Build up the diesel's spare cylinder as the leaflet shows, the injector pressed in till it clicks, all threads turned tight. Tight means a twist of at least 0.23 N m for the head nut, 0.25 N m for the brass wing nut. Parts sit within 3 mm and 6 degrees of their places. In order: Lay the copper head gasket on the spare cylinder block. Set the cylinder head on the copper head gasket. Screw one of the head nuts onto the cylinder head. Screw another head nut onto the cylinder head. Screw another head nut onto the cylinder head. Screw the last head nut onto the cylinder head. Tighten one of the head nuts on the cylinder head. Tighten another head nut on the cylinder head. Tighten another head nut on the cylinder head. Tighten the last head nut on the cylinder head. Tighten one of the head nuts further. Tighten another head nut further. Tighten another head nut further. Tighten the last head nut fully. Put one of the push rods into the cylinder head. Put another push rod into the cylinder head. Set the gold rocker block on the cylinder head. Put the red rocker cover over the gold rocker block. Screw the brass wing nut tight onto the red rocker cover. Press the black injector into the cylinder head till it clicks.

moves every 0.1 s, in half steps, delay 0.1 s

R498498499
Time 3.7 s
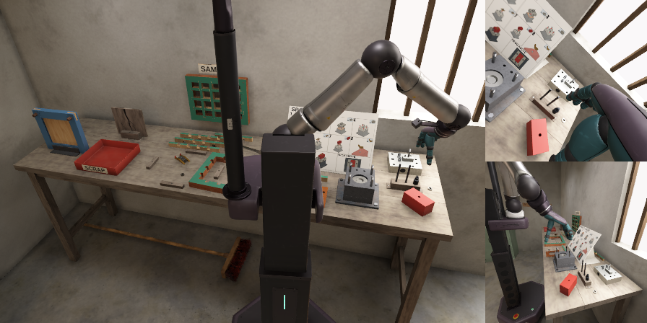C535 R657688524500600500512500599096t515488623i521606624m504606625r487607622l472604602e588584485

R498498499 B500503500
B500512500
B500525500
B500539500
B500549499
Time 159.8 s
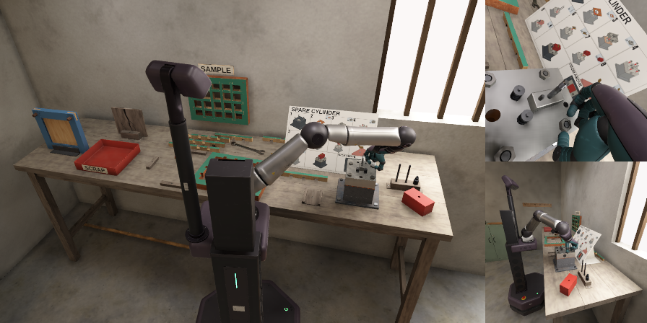C535 R629731564500600500461500592013t517527607i517567607m506543574r490540566l479539559e556668532

R497498498t501505500i501495500
hold
Ri500495500
Rt500501500i500495500
Rt500497499
hold
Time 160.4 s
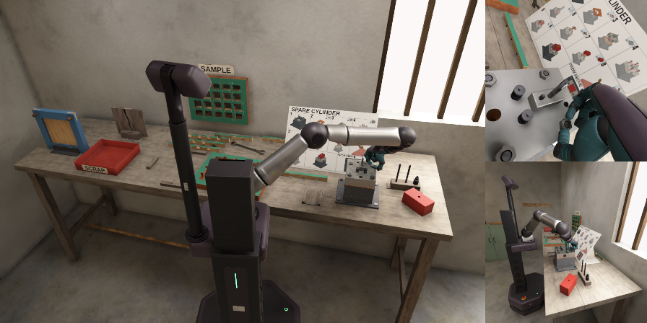C535 R629731564500600500461500592006t517531607i518561608m506543574r490540566l479539559e556668531

Rt501511495i502489494m500500499r500500499l500500499
Rt503525487i505480485m500500497r500500497l500500497
Rt504531480i507474477m500500497
Ri507473476m500500497r500500497l501500497
R498500499500502500500t505531478i508471475m500500497r500500497
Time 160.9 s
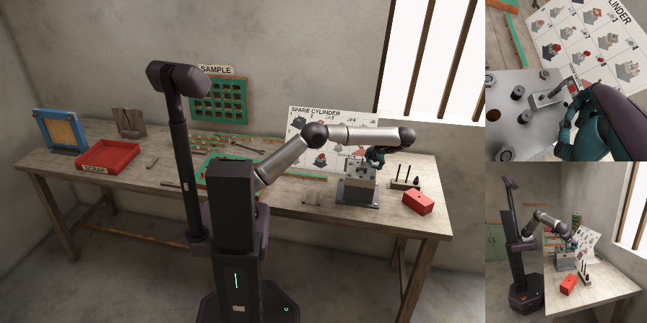C535 R629731564500600500461500592004t518532606i518560608m506543571r490540564l479539557e556668531

R497500501500516500500i508470474m500500497r500500497l501501498
R497502501502530501500m500500497r500500497l500501498
R497502501502542501500
R497502501502546501500i508469473m500500497r500501497l500500498
R497502501500546500500
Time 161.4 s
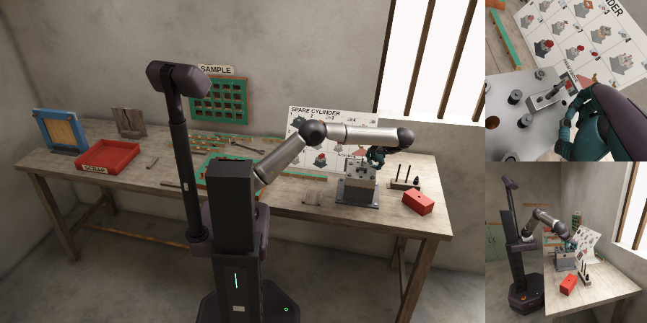C535 R629731563500600500473500596003t519534606i518562609m507543567r490540560l479540554e553665531

R496502502500546500500e461462514
R496502502500548500500t503528478m500501498r499501498l500501499
R498502503500548500500
R499502502500548500500
R499502502500548500500m500501499r500502499l500501499
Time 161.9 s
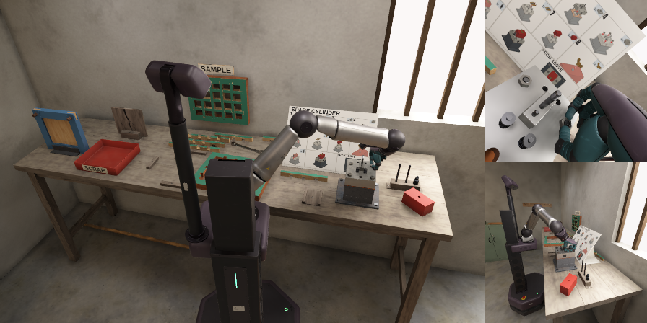C535 R629731563500600500508500600003t518534606i518562609m507544563r490542556l478541552e546656533

R499502502500548500500
R499502502500544500500
R499502502501532498500
hold
hold
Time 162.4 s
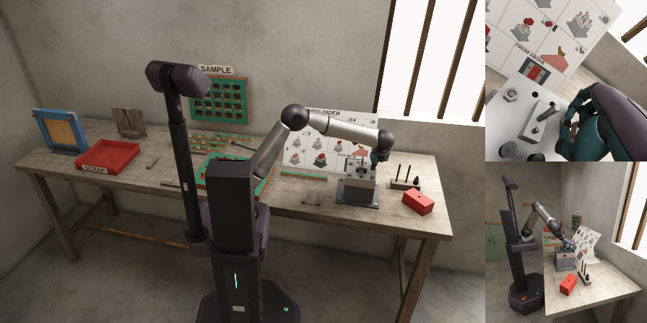C535 R628731563500600500539500592004t518534606i518562609m506545563r490543556l478542551e538651535

hold
hold
R501502503500516500500
R499502502500530500500
R499502502500542500500
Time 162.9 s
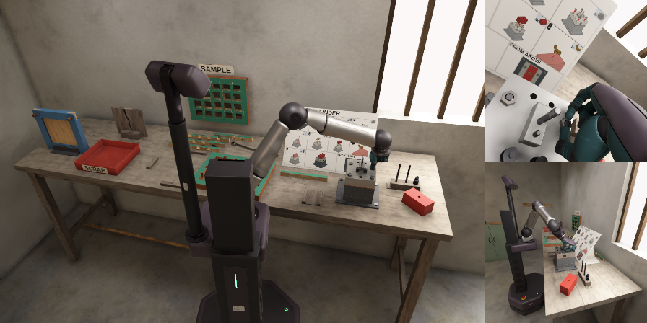C535 R628731563500600501545499589004t517534606i518562609m506545563r490543556l478542551e537650536

R499502502500544500500
R500502500500546500500
R500502500500546500500
R500502500500546500500
R500502500500544500500
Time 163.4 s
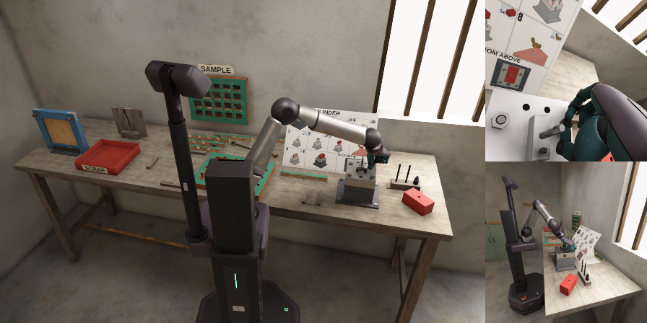C535 R628731563500600501571499571004t516534606i518562609m506545563r490543556l478542551e530646539

R500502500500532500500
hold
hold
hold
hold
R503500499498494499500t503516491i503481489
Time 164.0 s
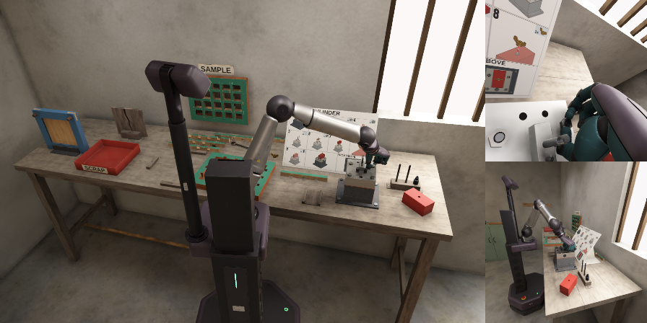C535 R628731563500600501581499558004t516534606i518562609m506545563r490543556l478542551e526645542

R503500499498486499500t500499500i500499500e512506500
R500500500500482500500t499498500i499502500
R500502500500482500500t499496500i499505500
R500500500500486500500t500494500i499507499m500499503r500499502l500499501
R501496498t501494500i499504499m500499506r500496504l501497503
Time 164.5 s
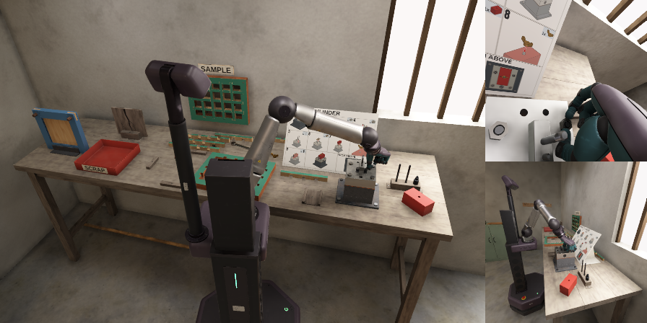C535 R628731563500600500575499566009t516531606i518564609m506545563r490543556l478542551e528646542

R498482499500496500500t501497500r500499505l500499504
R496462500500498500500m500500506r500499503l500499503
R493432500500494500500m500500506r500501504l501499505
R487410502498486499500
R475408506496468495500r500501503l501500504
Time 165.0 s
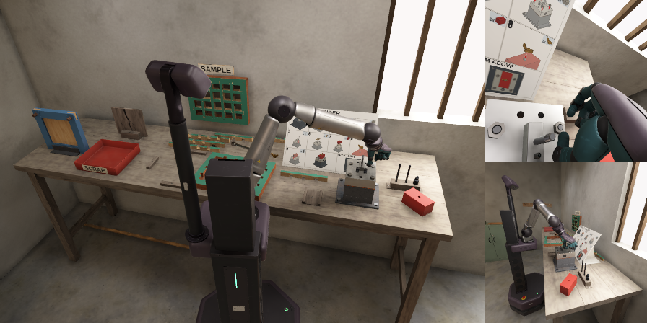C535 R628724563500600500572499569014t517526606i517567608m507544573r490541562l479539557e527645540

R463422511495450492500r500500502
R452452514493436491500l500500501
R449476516494430490500m500500501r500499501
R447492515494428490500
R446498517497426489500r500499501
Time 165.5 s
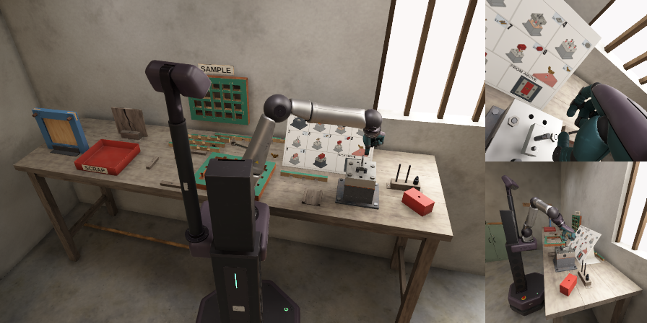C535 R620712566507600497540500592014t517527606i517567608m507544574r490541565l479539560e523641535

R447502515499426490500
R447510515500428488500
R452538514502434489500e512506500
R459568510501444491500
R472586509500462496500
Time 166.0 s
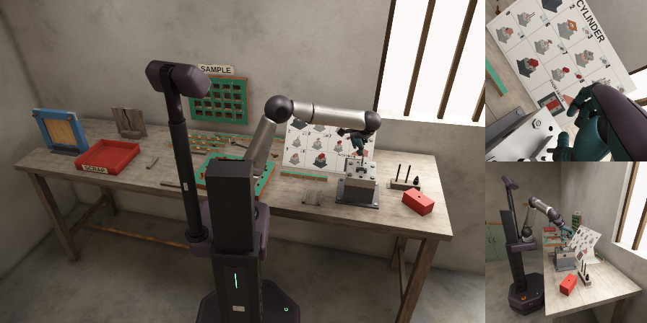C535 R610715569516599502488500599014t517527606i517567608m507544574r490540566l479539560e524641532

R484584504501480498500
R493564500501492498500
R497544498
R498522499
R498510499
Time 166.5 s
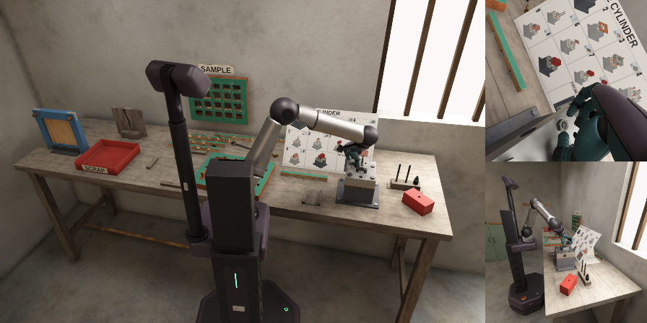C535 R607730570517598505475500597014t517527606i517567608m507544574r490540566l479539560e529644533

hold
hold
hold
Rt501505500i501495500
hold
Ri501495500
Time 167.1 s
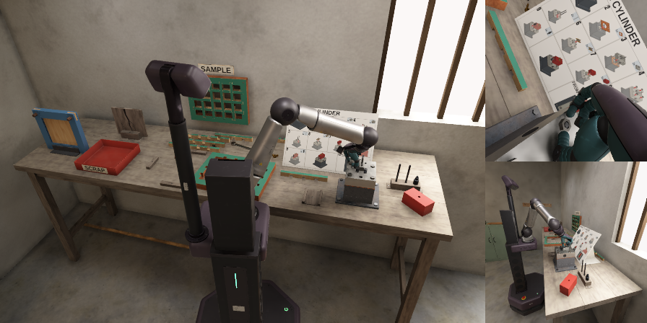C535 R607731570517598505475500597010t517529606i518565608m507544574r490540566l479539560e529644533

Rt500498500i500495500
Rt500497500i500495500
Rt500498500i500499500
Rt501512495i502490494m500500498r500500499l500500499
Rt502523488i504481486m500500497r500500497l501500497
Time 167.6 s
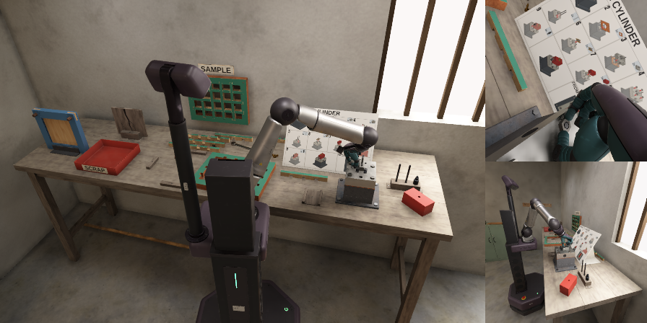C535 R607731571517598505475500597008t518528606i518560608m507544574r490540566l479539560e529644533

Rt503527484i506476481m500500497
Rt502522487i505478484m500500497r500500497l501501497
R497500498500502500500t501520489i504479486m500500497r500500497l501500497
R497500498500516500500m500500497r500500497l500500498
R496500500500532500500t500522487i505476483m500500497r500500497l500500498
